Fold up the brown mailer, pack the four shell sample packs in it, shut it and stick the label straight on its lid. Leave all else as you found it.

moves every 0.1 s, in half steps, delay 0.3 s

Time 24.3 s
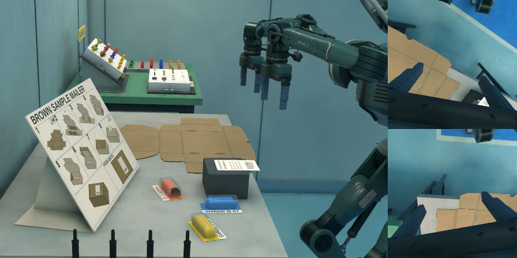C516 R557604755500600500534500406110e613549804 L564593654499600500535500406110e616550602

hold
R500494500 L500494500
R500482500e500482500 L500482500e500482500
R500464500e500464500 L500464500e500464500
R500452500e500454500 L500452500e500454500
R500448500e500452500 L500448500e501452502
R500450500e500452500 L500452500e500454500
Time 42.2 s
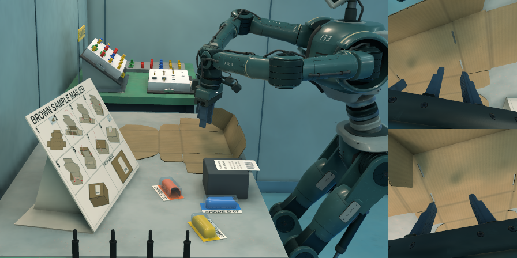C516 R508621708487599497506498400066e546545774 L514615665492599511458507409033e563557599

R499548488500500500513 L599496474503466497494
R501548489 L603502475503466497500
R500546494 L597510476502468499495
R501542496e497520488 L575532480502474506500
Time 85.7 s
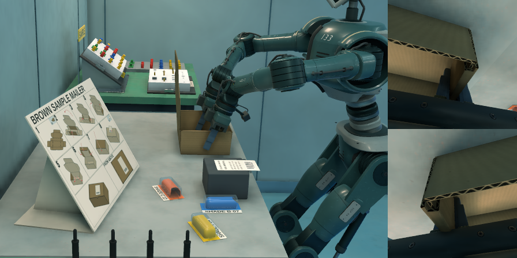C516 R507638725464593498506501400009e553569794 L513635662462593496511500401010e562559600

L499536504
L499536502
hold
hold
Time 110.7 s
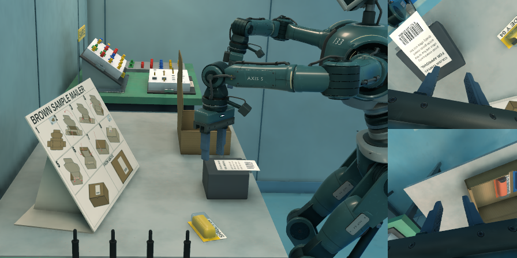C516 R536599738487599501490500401040e589552796 L515613581500600500431500427049e585552557

L485516398500528500500
L485516398500528500500
L486516402498526501500
L486518400498526501500
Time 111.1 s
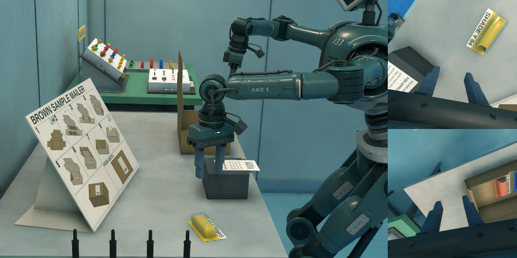C516 R536599738486599501490500400040e589552796 L513617558500600500418500442049e588554555

L486514415498522501500
L491508453498514501500e474502517
L497502488
hold
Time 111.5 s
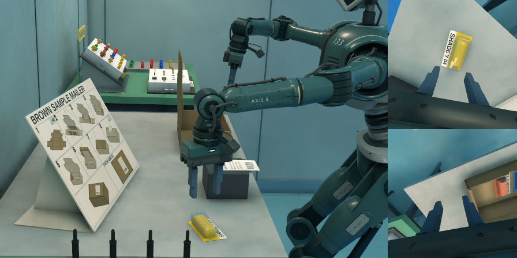C516 R536599738486599502490500401040e589552796 L510620537501600501409501459049e582556559

hold
L506536498
L512570497
L510576497
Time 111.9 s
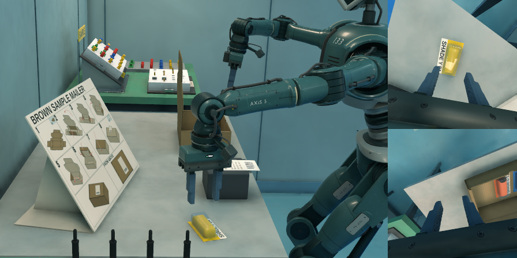C516 R536599738487599502490500400040e589551796 L510621533500600500407500463049e578557561

L502562499501500502497
L500540500501500502496
L500518500
L500506500500500500497
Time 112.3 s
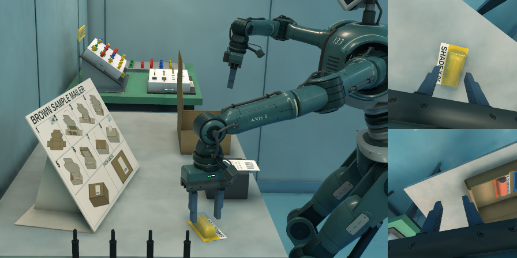C516 R536599738487599502490500400040e589551796 L511634532500600500407500463049e579561561

hold
L498500501500500500497
hold
L500500500500500500497
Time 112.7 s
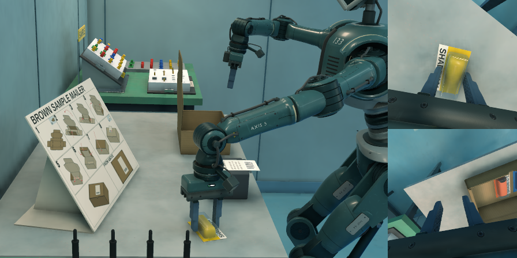C516 R536599738486599502490500401040e589551796 L511638532500600500407500463042e578564562

hold
L500500500500500500497
hold
hold
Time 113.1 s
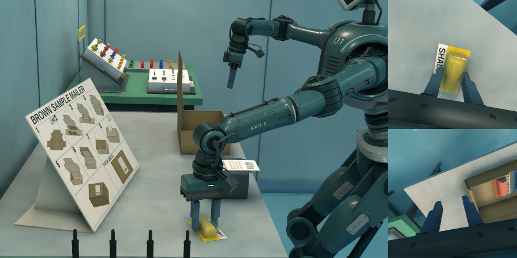C516 R536599738486599502490500401040e589551796 L511638532500600500407500463035e578564562

hold
hold
R499500498
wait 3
R504472530 L500454500
R507442558 L501410504500498500500
R510430570 L506402521500494500500
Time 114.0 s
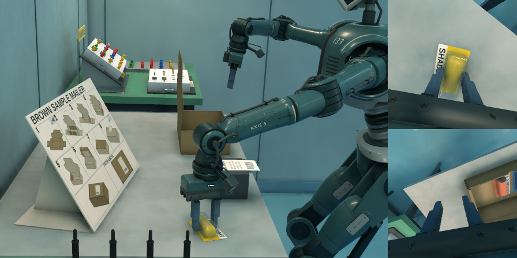C516 R536599737487599502490500400040e589551796 L511638533500600500407500463035e578564562

R509436564 L509424541499492498500
R502460539e520494511 L512448567499486498500e536470478
Re507494502 L516464589500480500500e536476478
R500500500 L519474601502478499500
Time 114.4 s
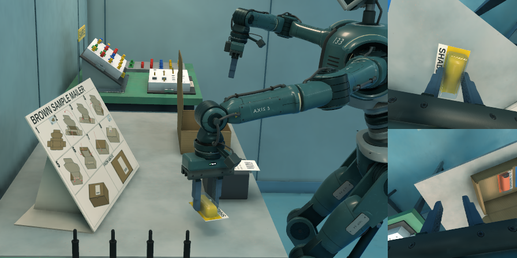C516 R538589747486599501490500400040e595549801 L511623535499600500408499461035e582558559

R500500500 L520478604502476499500
L520476604502476499500
L520476604501478498500
L519478603501478498500
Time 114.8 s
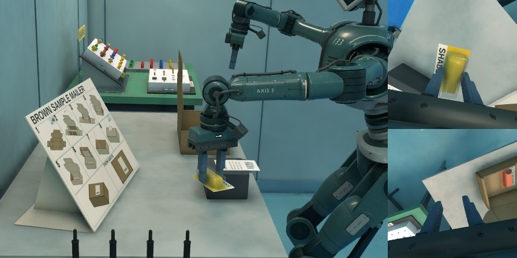C516 R538584752486599501490500400040e598547802 L514614552500600499414499450035e589554554

L518478605502476499500
L516478606502476499500e480486511
L514478608502478499500e470478518
L512484607499478498500
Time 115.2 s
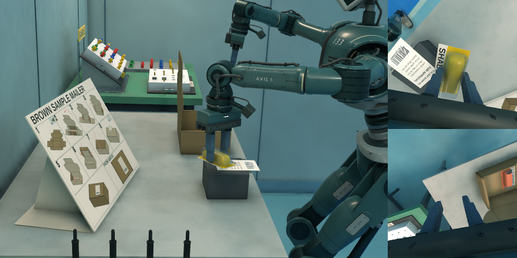C516 R538584752487599501490500400040e598547802 L518609575500600499424500435035e590553554

L509490603499478498500
L504494607502478499500
L500498608502478499500
L496502609502478499500
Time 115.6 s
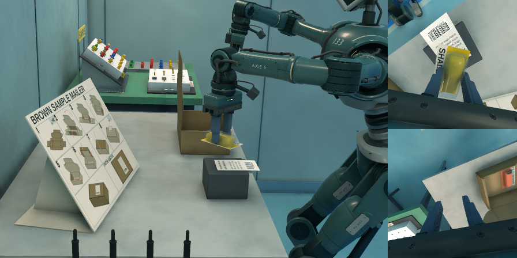C516 R538584752487599501490500400040e598547802 L521604598500600499436499423035e584549558

L496502609500478500500e439486560
L495502607500480500500e443480565
L495502607502480499500
L494502609502478499500
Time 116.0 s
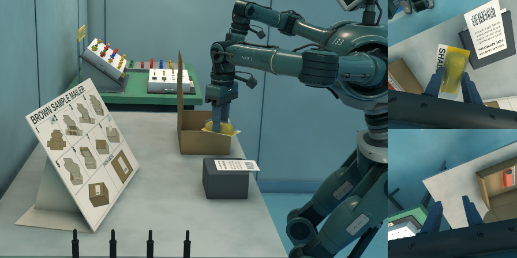C516 R538584752486599501490500400040e598547802 L521604621500600500449500414035e573547567

L493502607500478500500
L496502609500480500500
L495502607501480502500e463496585
L495502607501480502500e468490591
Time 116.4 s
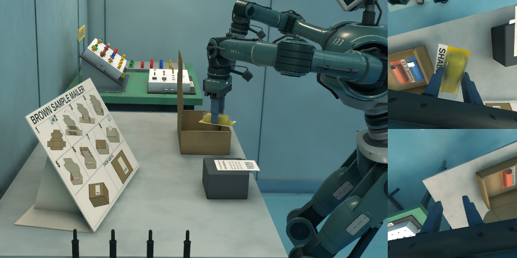C516 R538584752487599501490500400040e598547802 L520604645500600500464500407035e560544582

L495504607500480500500
L495502607502478499500
L494502609502478501500
L494502609501480502500
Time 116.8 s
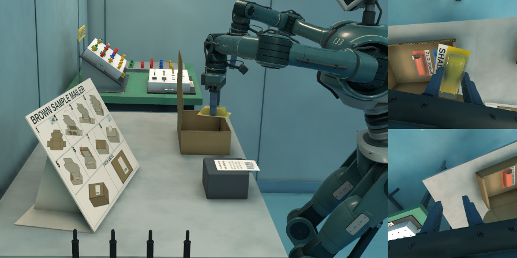C516 R538584752486599501490500400040e598547802 L519605668500600499479499402035e551543602

L495502607501480502500e500502610
L495502607500480500500
L493502599501480502500
L496502563501488502500
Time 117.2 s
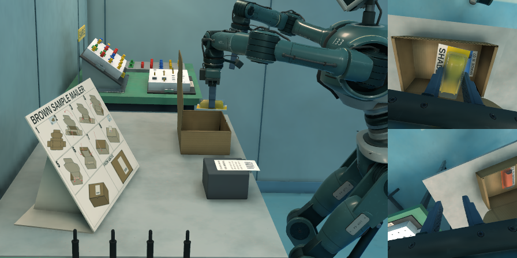C516 R538584752486599501490500400040e598547802 L517605692500600500495500400035e548545624

hold
hold
hold
hold
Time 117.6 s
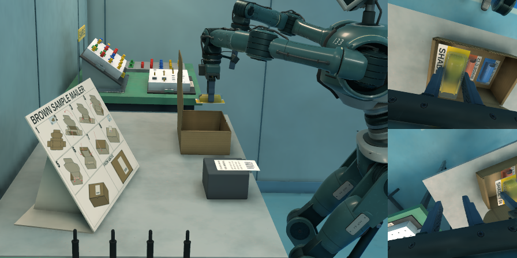C516 R538584753487599501490500400040e598547802 L517606712500600499508499400035e551547645

hold
L479532499
L460566498
L465586499
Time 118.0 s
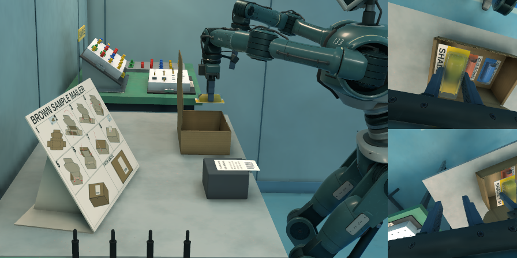C516 R538584752486599501490500400040e598547802 L517606712500600500508500400035e551547645

L479586499
L491578498e504540515
L496570499e506534509
L498560501e506530509
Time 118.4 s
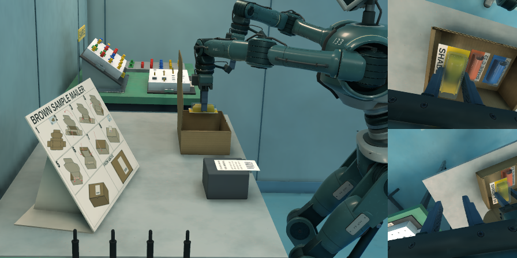C516 R538584752487599501490500400040e598547802 L511617711500600500508500400035e551555649

L500550500
L501530502502500499500
hold
hold
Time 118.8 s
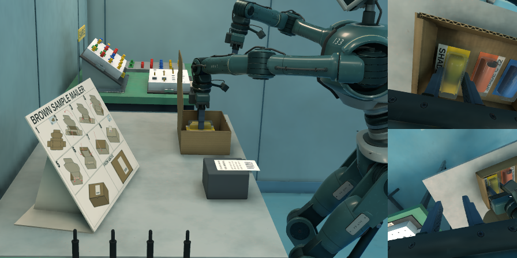C516 R538584752486599501490500400040e598547802 L509633711500600500508500400035e553563652

hold
hold
L499500498500500500511
hold
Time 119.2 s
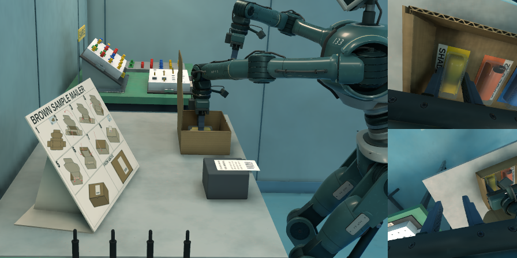C516 R538584752486599501490500400040e598547802 L509637711500600500508500400035e553565652

hold
hold
L501492502
L502454501
L506416500
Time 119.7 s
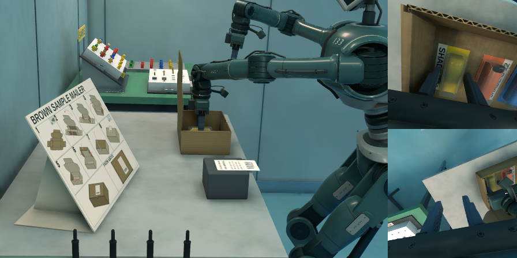C516 R538584752486599501490500400040e598547802 L509637711500600500508500400046e553565652

L512398499
L520400497498500501500e492438479
L529414484e492438463
L534432464499498502506
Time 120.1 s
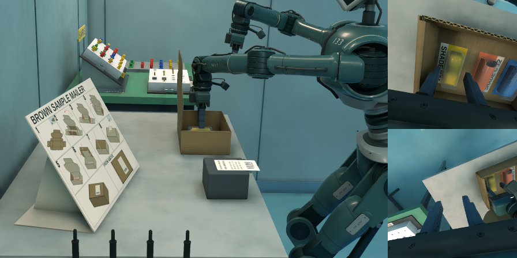C516 R538584752487599501490500400040e598547802 L510627711500600500508500400046e552560650

L530454434498496507500
L526472410498496509504
L525480398498494509500e499464388
L524480396496494509504
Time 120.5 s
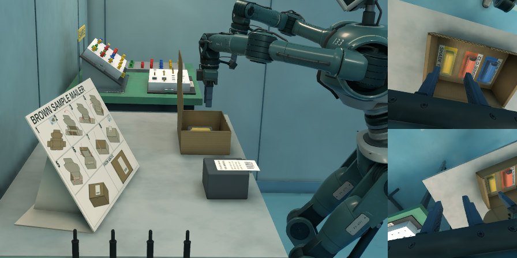C516 R538584753486599501490500400040e598547802 L516608707498600500508500400052e550547641

L523480399496494509500
L523480399496494509504
L522480397497494511500
L522480397497496511505e537480405
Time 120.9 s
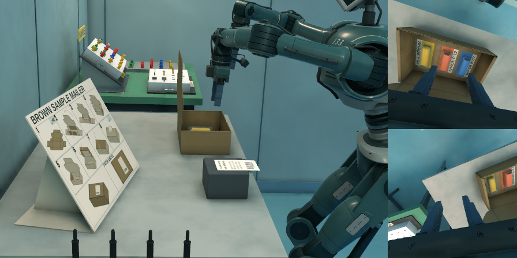C516 R538584752486599501490500400040e598547802 L521602687490600498512499401060e549539617

L522480397496496509500e544482408
L522480397496494509504
L522480397496494509500
L524480396497494511504
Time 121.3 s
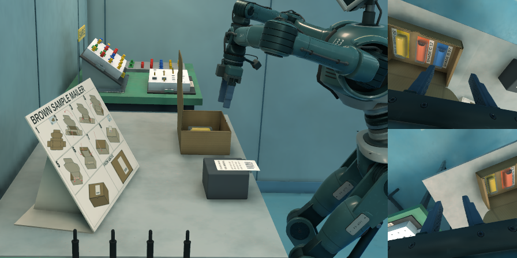C516 R538584752487599501490500400040e598547802 L526598665482598496516499401069e556535596

L523480399495494512500
L523480399494494510504e575514418
L523480399496494509500e583520424
L522478397497494511504
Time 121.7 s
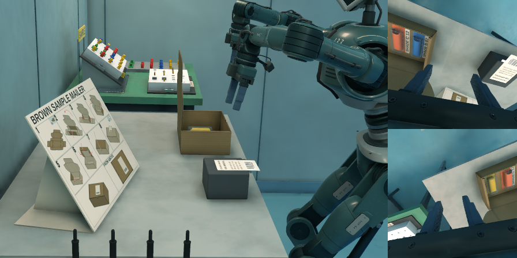C516 R538584752487599501490500400040e598547802 L532593643474596493520498402077e568535575

L523478399497494511500
L523478399496494509504
L521478399496494509500
L520476397495494512504
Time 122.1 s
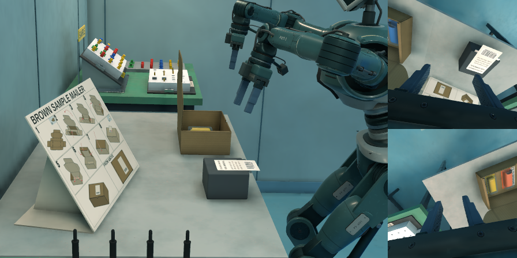C516 R538584752487599501490500400040e598547802 L537588621467594490524498403085e586540558

L522478397495494512500
L522476397497494511505
L523476399497494511500e578568498
L522476397495494512504
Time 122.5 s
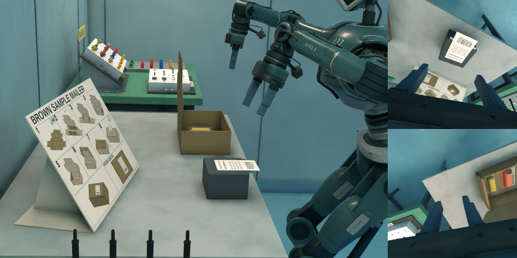C516 R538584752487599501490500400040e598547802 L542584599460590486529498404093e607553548

L523478399496494509500
L522478397496494509504
L522478397497494511500
L522476397495494512504
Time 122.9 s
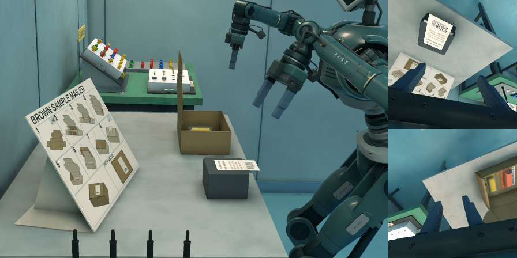C516 R538584752487599501490500400040e598547802 L547579577452586483532499405102e626568547

L523476399495494512500
L521478407496494509500
L513486441498496507500
hold
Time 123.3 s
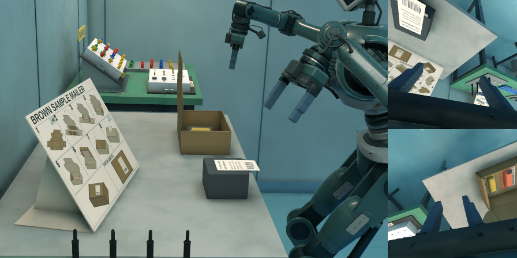C516 R538584752486599501490500400040e598547802 L553574554447582479536500407110e637577549

hold
L501500502
L500500500
B500501496
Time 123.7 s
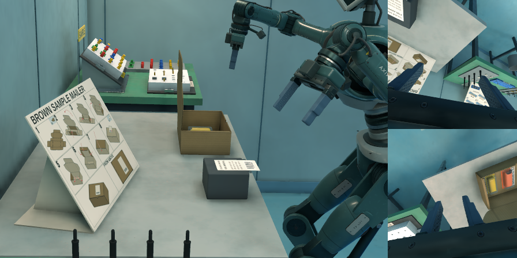C516 R538584752486599501490500400040e598547802 L556571541443579476538500408110e641579551

B500504488
B500507478
B500510469
B501513462
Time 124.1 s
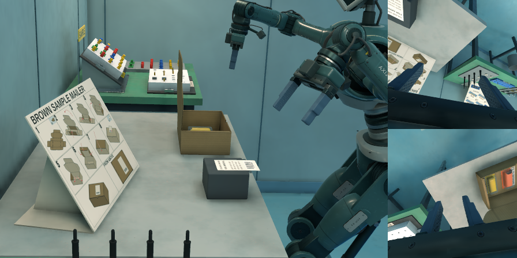C516 R538584753486599501490500401040e599547802 L555571542443579476538500408110e641579551

B501516454
B501518447
B501519440
B501521434
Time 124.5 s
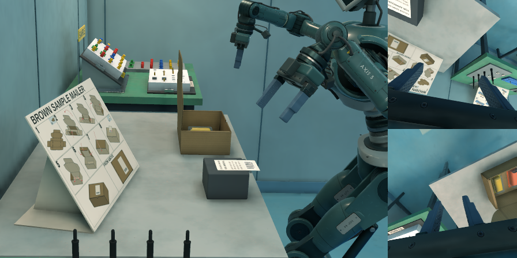C516 R544584758487599503481500402040e609547802 L543571546441579481530500405110e629579548

B502523430
B502524426
B502526422
B502526419
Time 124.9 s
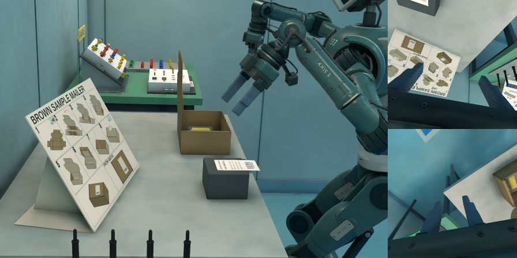C516 R558584766487599505464500407040e630547798 L519571558439579492513500401110e604579544

B502527418
B502526419
B502526419
B502526420
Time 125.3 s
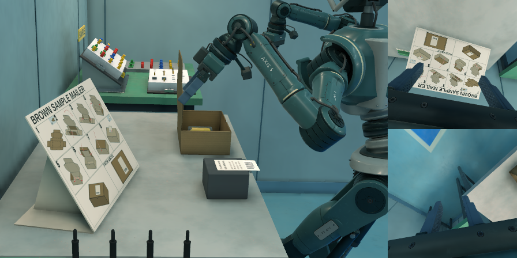C516 R578584773489599508443500418040e655547787 L492571579439579507489500401110e571579546

B502526423
B502524427
B502522431
B501521436
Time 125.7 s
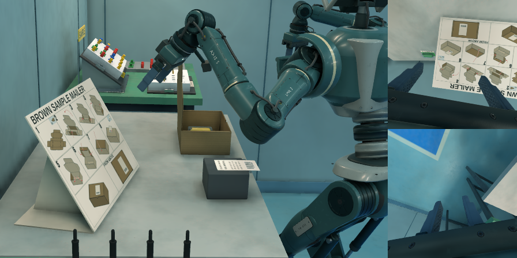C516 R600584775491599510425500434040e678547770 L469571608442579521466500406110e538579557

B501519442
B501516449
B501514457
B500511466
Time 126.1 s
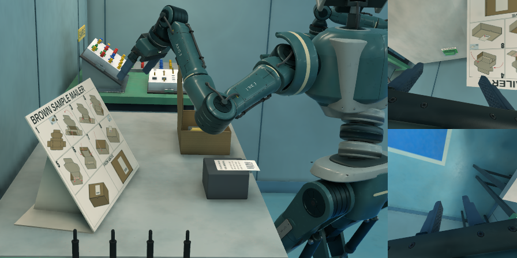C516 R619584773493599512413500451040e694547752 L456571637448579533447500415110e513579572

B500509473
B500506482
B500503491
hold
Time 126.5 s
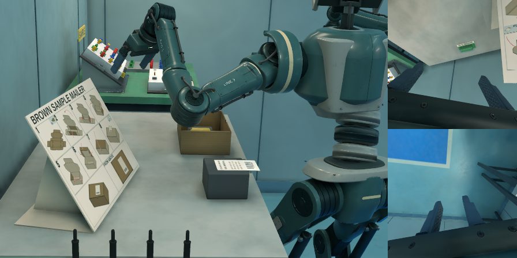C516 R631584769495599513407500463040e702547738 L451571657453579539436500423110e499579585

hold
hold
hold
L472528505500488500500
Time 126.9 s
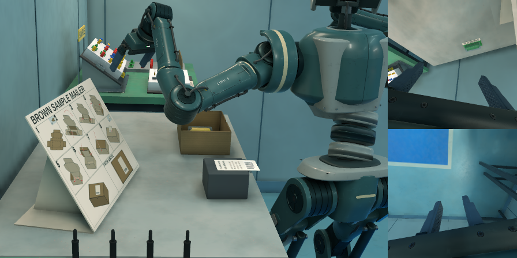C516 R634584768495599513406500467040e704547734 L450571662454579541433500426110e495579588

L443556513500474500500
L432570516500468500500
L431568514500468500500e491492506
L433568514500470500500e486494516
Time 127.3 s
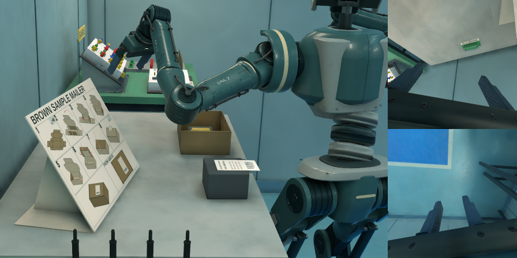C516 R634584768495599513406500467040e704547734 L446575662452579538438500422110e495579588

L435566513500470500497
L433568514500468500496
L433568514501468502500
L435568513501468502500
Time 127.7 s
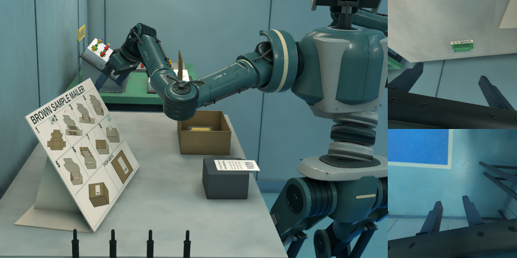C516 R633584768495599513406500467040e704547734 L432590665445579526458500409110e493577589

L436568515502468499500
L436568515500470500500
L439564512500472500500
L463540508500482500500
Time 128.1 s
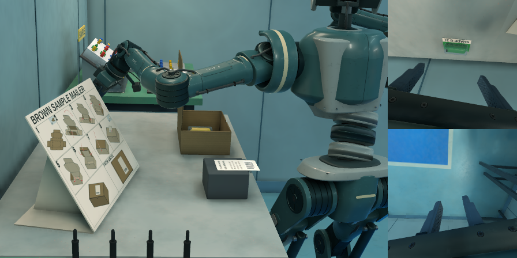C516 R633584768495599513406500467040e704547734 L417604668440579512480500402106e488571596

hold
L500500500
hold
L496504501
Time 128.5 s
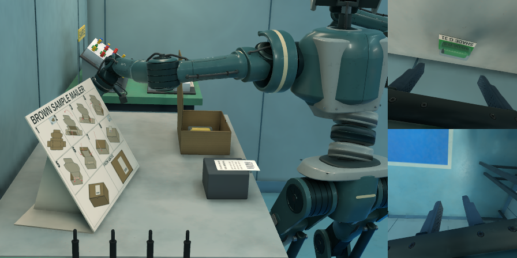C516 R633584768495599513406500467040e704547734 L407615671439579502497500400106e481563607

L487528499
L479554499
L477564500
L477560500
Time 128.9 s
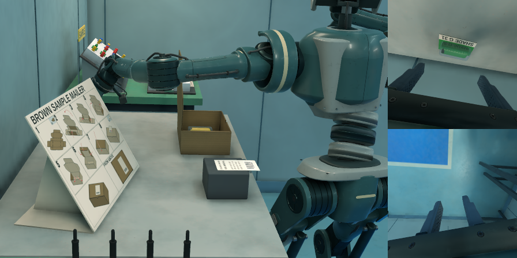C516 R634584768495599513406500467040e704547734 L407615671439579502497500400106e481563607

L479552499
L479544499
Re501500502 L479540499e492502533
L480536501e494506533
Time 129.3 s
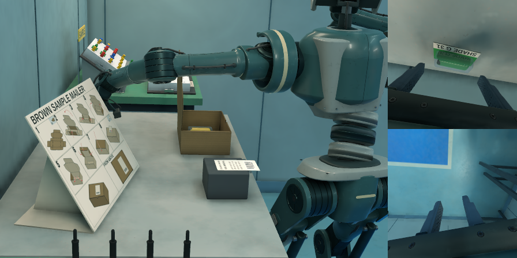C516 R633584768495599513406500467040e704547734 L402628670438579502497500400106e479560613

L488524501e497504521
Le500500508
hold
L501500498500500500497
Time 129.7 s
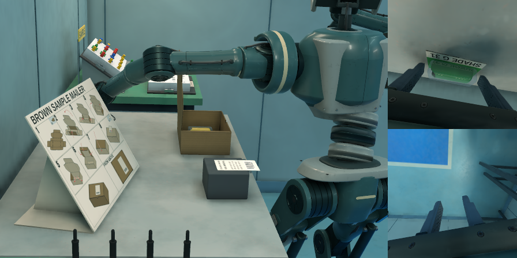C516 R633584768496599513406500467040e704547734 L397637670438579502496500400106e477559621

L500500500500500500496
hold
L500498500500500500497
hold
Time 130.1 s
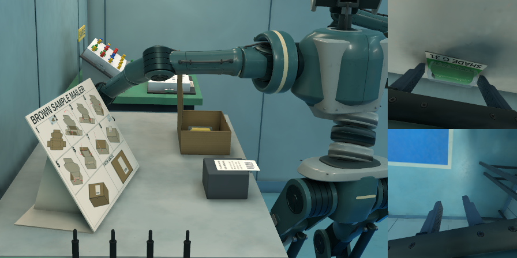C516 R633584768495599513406500467040e704547734 L397637670438579502496500400102e477559621

L500500500500500500497
hold
L500500500500500500497
hold
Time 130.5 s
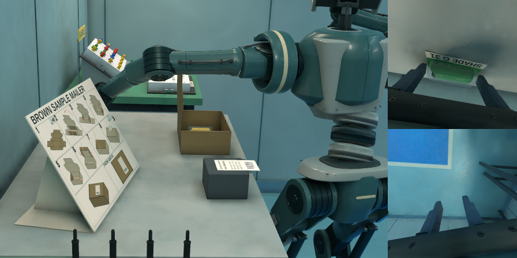C516 R633584768495599513406500467040e704547734 L397637670438579502496500400096e477559621

L500500500500500500497
hold
L500500500500500500497
hold
